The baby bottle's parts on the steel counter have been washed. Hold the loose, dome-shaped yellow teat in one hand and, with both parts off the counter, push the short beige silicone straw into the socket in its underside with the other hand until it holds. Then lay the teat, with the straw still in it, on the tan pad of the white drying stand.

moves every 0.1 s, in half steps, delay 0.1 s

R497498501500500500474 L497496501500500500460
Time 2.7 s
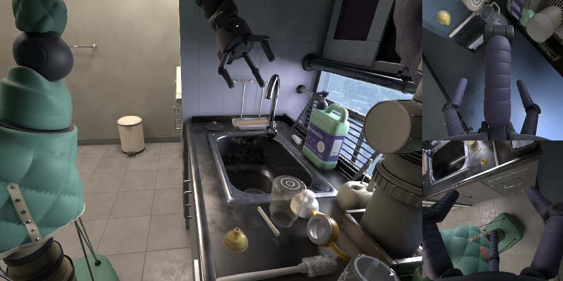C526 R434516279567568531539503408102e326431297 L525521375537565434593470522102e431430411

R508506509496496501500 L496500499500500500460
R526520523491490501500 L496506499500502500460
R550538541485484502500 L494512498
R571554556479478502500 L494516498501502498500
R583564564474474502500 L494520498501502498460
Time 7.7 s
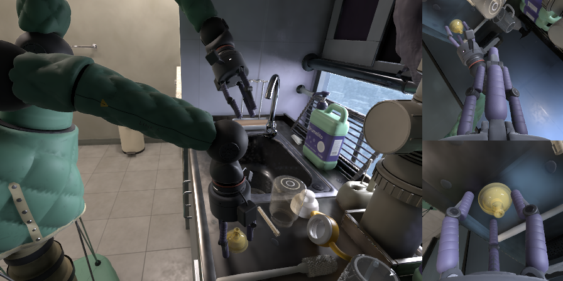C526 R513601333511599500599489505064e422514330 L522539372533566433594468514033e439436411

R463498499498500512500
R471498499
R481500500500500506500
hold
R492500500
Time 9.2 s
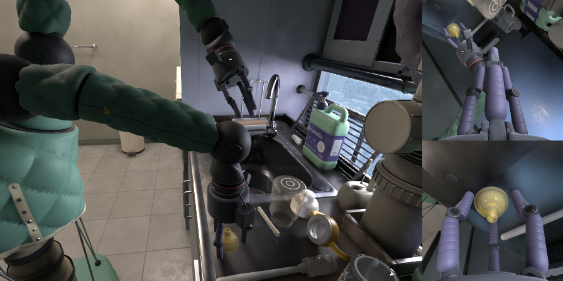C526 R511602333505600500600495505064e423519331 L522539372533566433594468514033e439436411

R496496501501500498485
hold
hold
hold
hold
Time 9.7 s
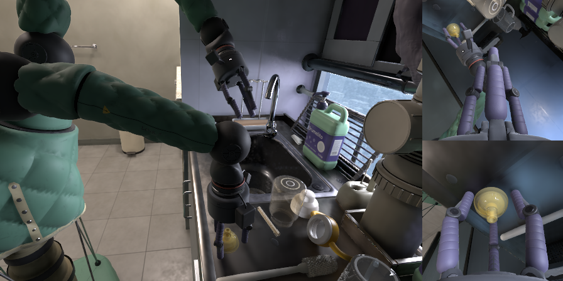C526 R511602333505600500600495505061e423518331 L522539372533566433594468514033e439436411

hold
R494494500 L496500501
R494476498504506499500 L492522498501504498500
R495458496511512497500 L489548495503506499500
R497450495522518496500 L487580490503510499500
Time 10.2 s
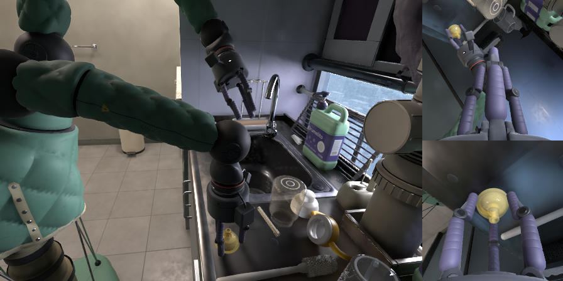C526 R511600333505600501600494504051e423517330 L522541372533566433594467513033e440436412

R500458494528524496500 L488602484503512497500
R500466494533528496500 L494618479505514497500
R502472492535530496500 L503622476505514497500
R502472492537530495500 L513622473505514497500
R500476492537530495500 L520620469506514495500
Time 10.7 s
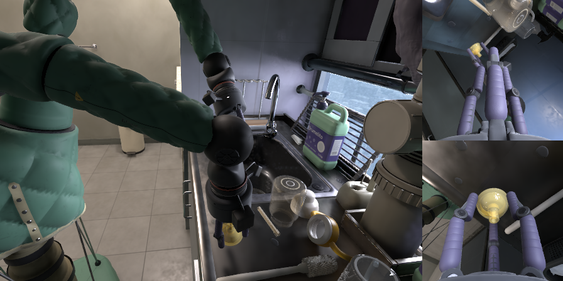C526 R512593332510597521598493484051e422508322 L521563368527568432594466503033e453448412

R500476494537530497500 L529616467506512495500
R502476494539530497500 L536608465503512497500
R502478494538530499500 L539594468503508497500
R502480494540528500500 L538580472
R502478494539528502500 L532564477
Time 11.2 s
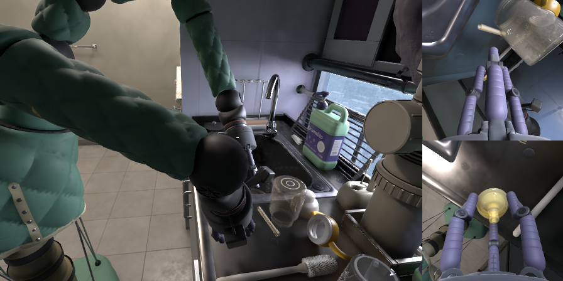C526 R513589331519588543592499462050e419504313 L528587361522569431593464494033e470467410

R500478494539526502500 L527548481501500498500
R499480496539526504500 L517530486
R499482497540526506500
R499484497540524506500
R499484497542524507500 L497496501500500500500
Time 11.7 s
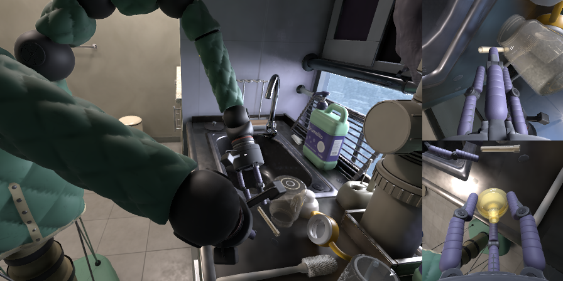C526 R514586329527574561583514446050e417505305 L533596358522569431593464494033e476477408

R499484496540522506500 L497496501
R501484496537520508500
R501486498532516506500
R498488499524514503500
R496492499516508503500
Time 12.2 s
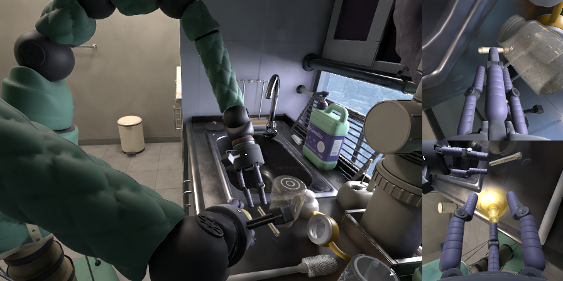C526 R515583329534558574573533441050e416511300 L533596358522569431593464493033e476477408

hold
hold
hold
hold
hold
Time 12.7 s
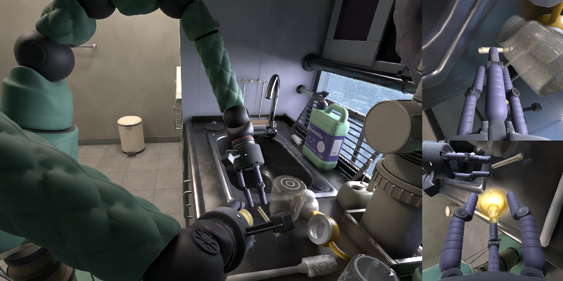C526 R515583328535554576571537441050e415512299 L533596358522569431593464493033e476477408

R495496503
R492496504
hold
hold
hold
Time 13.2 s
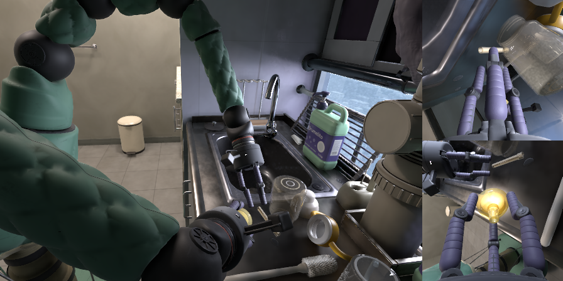C526 R514583329535554576572537441050e415511299 L533596358522569431593464493033e476477408

hold
L499500497
L501504496
L504506493
L504506493
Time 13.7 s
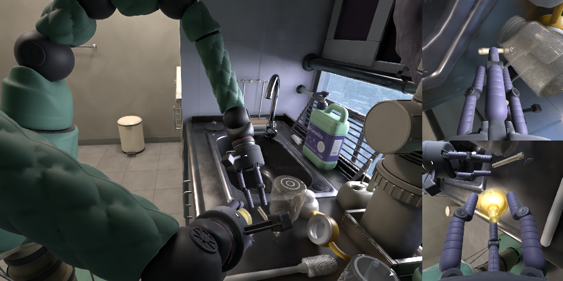C526 R514583329535554576572537441050e415511299 L534597358522569431593464493033e476478408

L504506495
L501508498
L498508499
L497508501
L497508501
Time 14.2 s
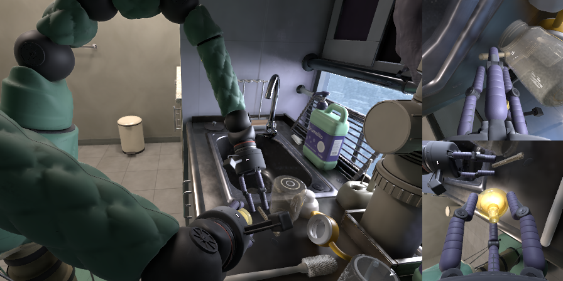C526 R514583329535554576572537441050e415511299 L534599357522569431593464493033e478480407

L497508501
L496506501
L498496499
hold
hold
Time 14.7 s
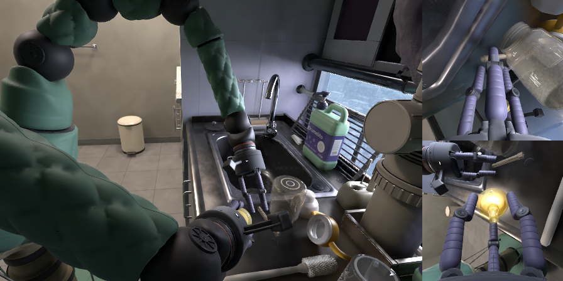C526 R514583329535554576572537441050e415511299 L534600357522569431593464494033e478481407

hold
hold
hold
L496496501500500500490
L496496501500502500467
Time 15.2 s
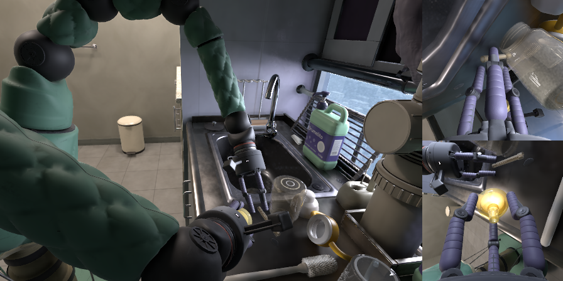C526 R514583329535554576572537441050e415511299 L535600357522569431593464493033e478481407

hold
hold
hold
L498496499
L494496498
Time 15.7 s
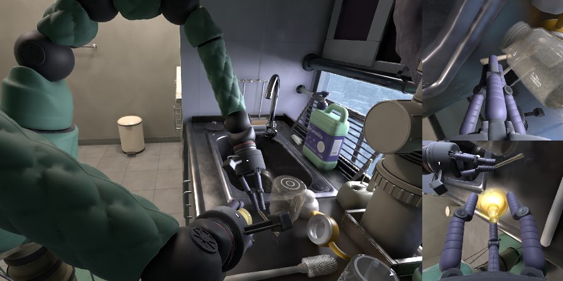C526 R514583329535554576572537441050e415511299 L534600357521569431593464493007e478481407

L485494495
L473492492
L462492488
L458494487500500500532
L461496490
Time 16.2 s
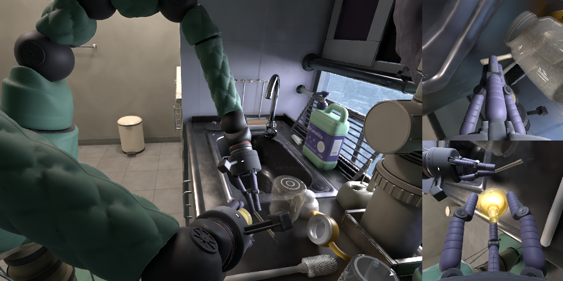C526 R514583329535554576572537441050e415511299 L530599356521570431593464493006e477480407

L471498493
hold
hold
hold
L496496499
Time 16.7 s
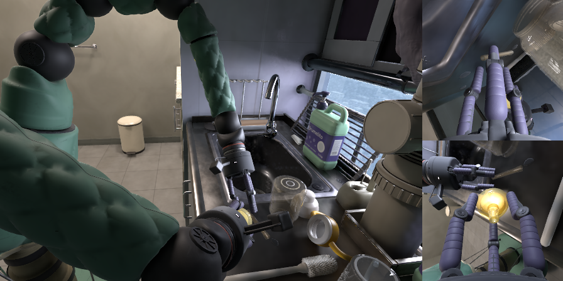C526 R514583329535554576572537441050e415511299 L526599354521569431593464493039e475478407

hold
hold
hold
L498496499513504500500
L501496498525510500500
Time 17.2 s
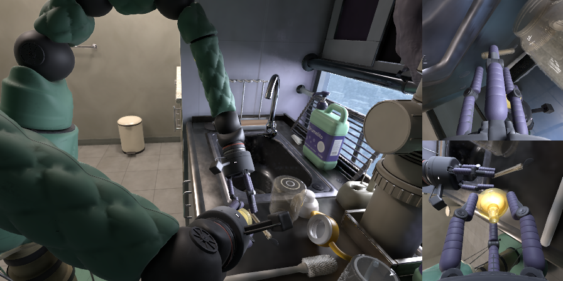C526 R514583329535554576572537441050e415511299 L526599354521570431593464492039e475478407

L503496497534514498500
L503496497536516499500
L504496495536516499500
L506496495538516499500
L504496495538516499500
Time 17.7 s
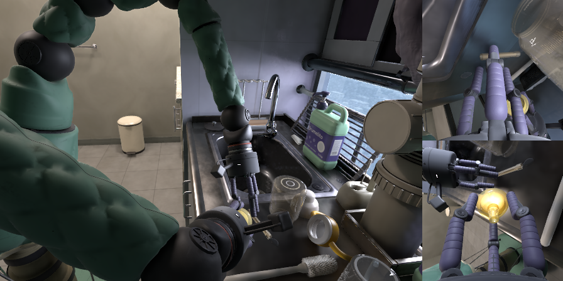C526 R514583329535554576572537441050e415511299 L527600354515584448591468475038e476473402

L504498493538516499500
L504498493536514499500
L504500493534514498500
L502500492532514497500
L500500494534514498500
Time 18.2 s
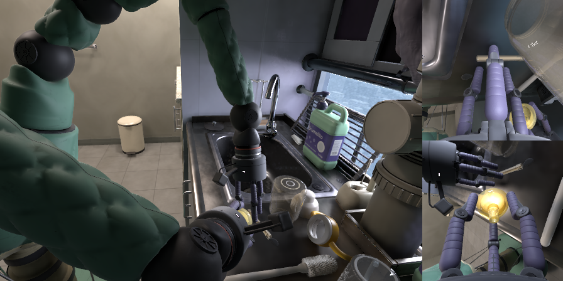C526 R514583329535554576572537441050e415511299 L528600352511595470587476458038e479468394

L500500494536514499500
L499502496536516499500
L501504496538516499500
L499504496538516499500
L499502496532512497500
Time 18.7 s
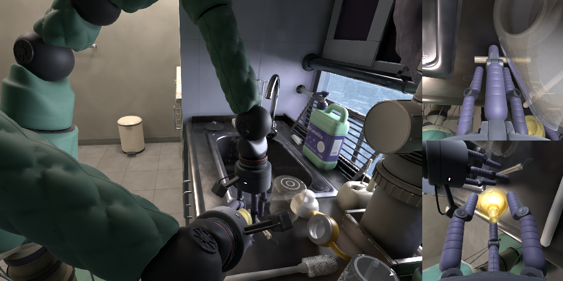C526 R514583329535554576572537441050e415511299 L528601350509599493582489443038e480469386

hold
hold
L497496501503502499500
L497496501500502500462
hold
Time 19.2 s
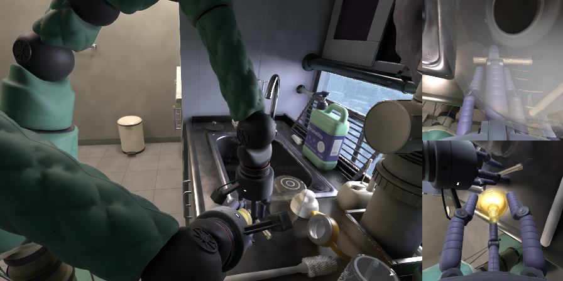C526 R514583329535554576572537441050e415511299 L529602350510599504579495439039e480471381

L497496501500500500500
hold
hold
hold
L498496499
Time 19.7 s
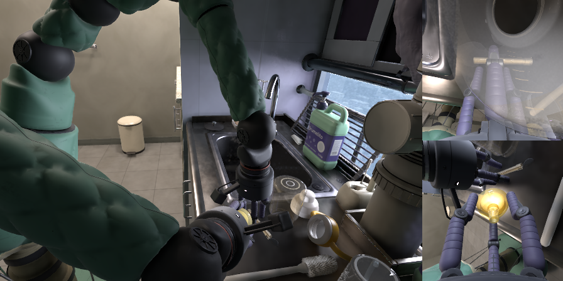C526 R514583329535554576572537441050e415511299 L529602350510599504579495439038e480471381

hold
hold
hold
hold
hold
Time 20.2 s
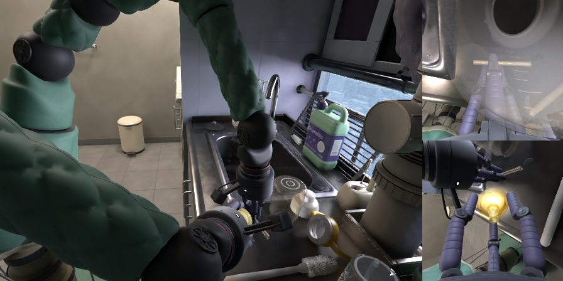C526 R514583329535554576572537441050e415511299 L529602350510599504579495439012e480471381

R496494501504502501500 L494486500
R498492499510504503500 L487468500499504497500
R498492499518508503500 L482456498497510497500
R498490499525512506500 L480458498493520496500
R499488497529514507500 L482470498491530495500
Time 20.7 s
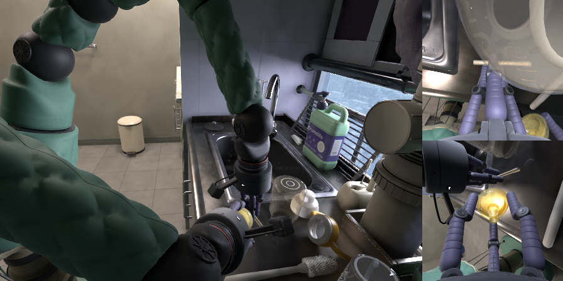C526 R515582329536550579569542441050e415513299 L527597350511599503577493436012e478468382

R499488497531516508500 L485480502489538495500
R499490497527514506500 L487486502487540494500
R498490499524510505500 L489486501485542493500
R498492499516508503500 L491486501485542493500
L494486500485542493500
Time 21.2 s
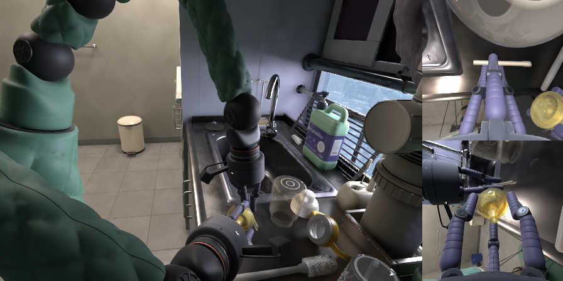C526 R515581328542536583561557445050e414517296 L524594350514599491556484419012e475462386

L497488501487542494500
L501488503487544494500
L505488504487544494500
L510488503485544493500
L511486504486542491500
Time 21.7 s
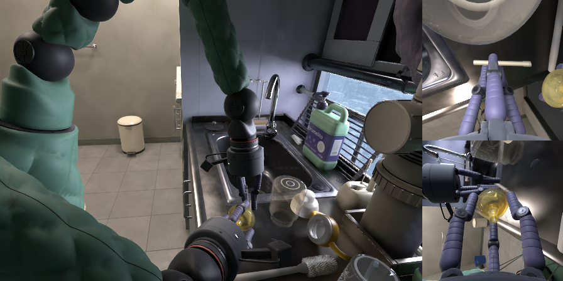C526 R515581328543534584560558445050e414518296 L525592350513596477529474408012e475460391

L512484502486542491500
L513482500486542491500
L508480494485542493500
L503476490487536494500
L498474487489530495500
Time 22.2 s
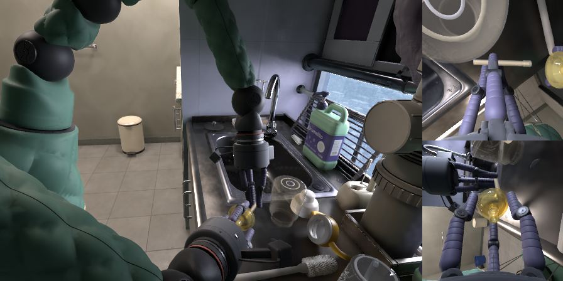C526 R515581328543534584560558445050e414518296 L528589350509593464499464407014e476461395

L493476487493520496500
L494482492497512497500
hold
hold
hold
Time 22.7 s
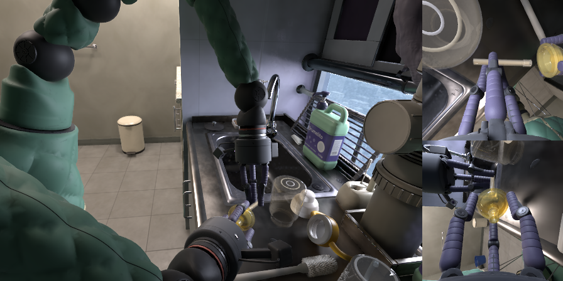C526 R515581328543534584560558445050e414518296 L527586348507591460488461409017e475460396

L492492485501506498500
L488486471500514494500
L486482458500520492500
L486480458500522492500
L490482465500518492500
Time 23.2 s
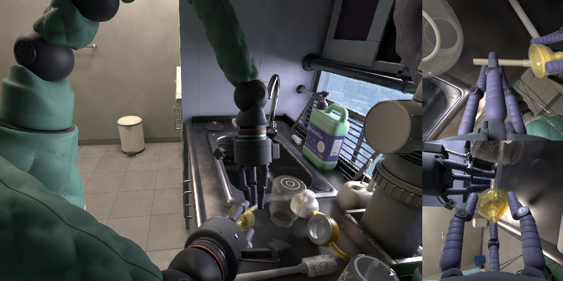C526 R515581328543534584560558445050e414518296 L526585344506591459479461410018e475459394

L493486477502512494500
L495490484
L495492490
L498494493499498502500
L499494497499494504500
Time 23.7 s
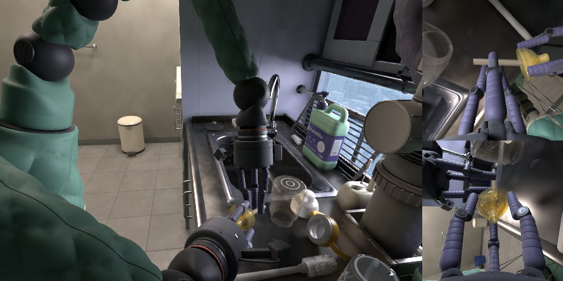C526 R515581328543534584560558445050e414518296 L525583339506591460472463411018e474458392

L496496501498484508500
L489498507497474510500
L482500509496466511500
L480500511498464514500
L476500509497462516500
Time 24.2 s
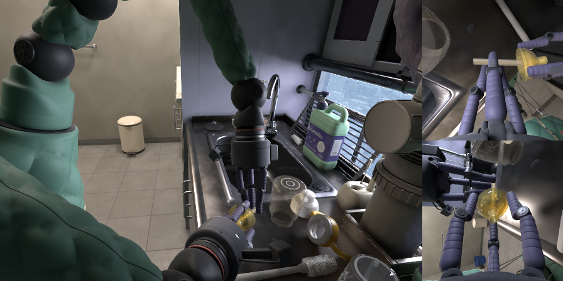C526 R515581328543534583560558445050e414518296 L524583340506591459488460409018e474458392

L477500507497464516500
L482500505496474511500
R496496501
hold
L496496501
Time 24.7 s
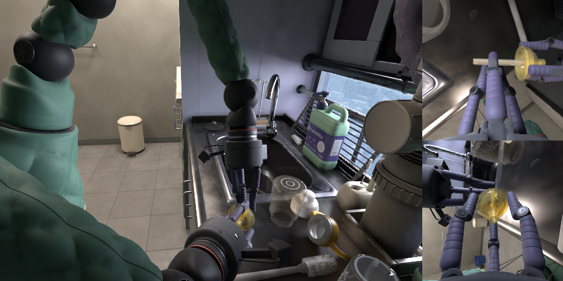C526 R515581328543534584560558445050e414518296 L520584341507591459508458409018e473457393

hold
L496496501500500500500
hold
hold
hold
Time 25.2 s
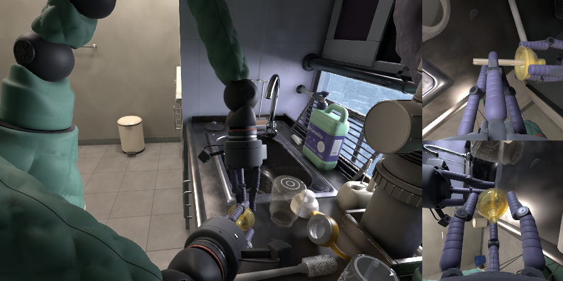C526 R515581328543534584560558445050e414517296 L520584341507591459509459409018e473457393

L497496497
L495494494
L494494494
L494494494
L493494496
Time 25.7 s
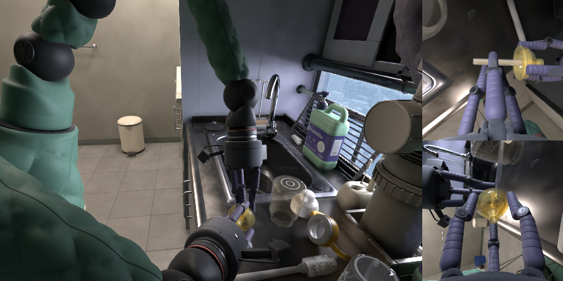C526 R515581328543534584560558445050e414517296 L520584340506591459509459409018e473457393

R496496501500500500490 L495494496
R495496503500500500490 L495494494
R497496503500498500490 L495494494
hold
hold
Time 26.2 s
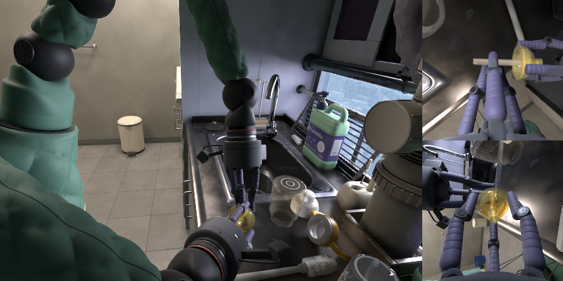C526 R515581327543535583560558445051e414517296 L520583339507591459509459409018e472456392

hold
L494496498
hold
hold
L497498503
